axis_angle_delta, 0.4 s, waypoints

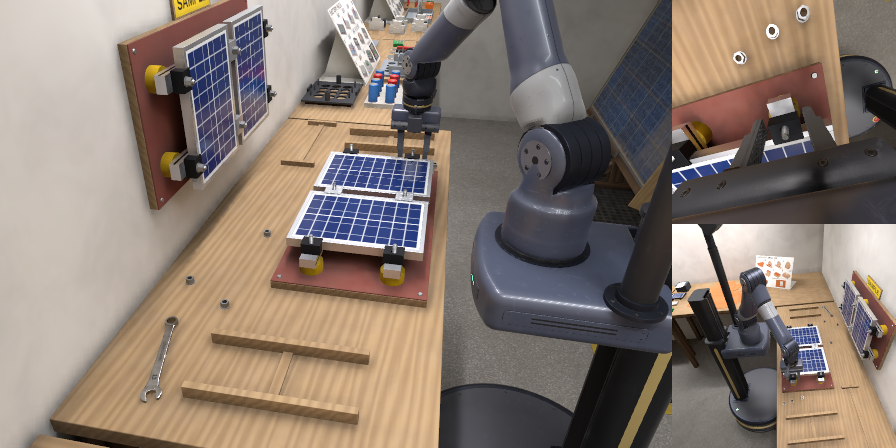R 322 -335 73, 1 0 -100, -100 -1 -1, 47. Base. Camera 258 873 604, 17 -84 -52, -98 -21 1

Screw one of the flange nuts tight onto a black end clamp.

position: 0.1 -0.3 1.5; rotation: 0.02 0.02 -1.00 1.5
base: 0.0 0.0 0.0
